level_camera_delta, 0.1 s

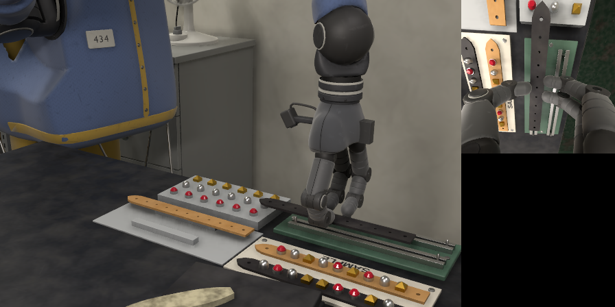R 149 359 760, 0 100 -1, 56 0 83, 18, tips 0 -23 159, 15 18 160, -15 18 160. Base. Camera 396, 0 32 95, 100 0 0

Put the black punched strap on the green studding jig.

R510502492500499500485t500508496i500493497m500493497 B500500500
